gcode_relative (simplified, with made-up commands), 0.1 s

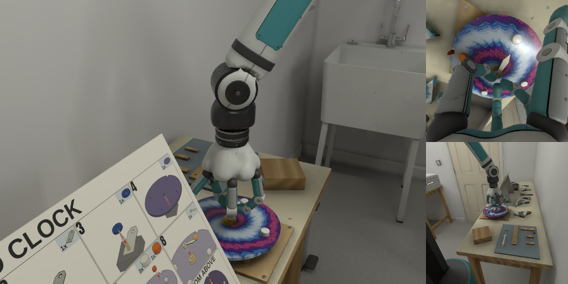R 484 332 67, 0 0 -100, -91 40 0, 11, tips 0 -14 132, 110 -36 132, 8 11 133, -8 11 132, -111 -36 131. Base. Camera 192 906 524, 45 -78 -43, -86 -50 1

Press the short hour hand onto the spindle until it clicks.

G91 G1 X-0.4 Y-0.3 Z-1.5 A0.0 B0.0 C0.0 S6.7
M100 (middle) -0.9 -0.6 -0.1
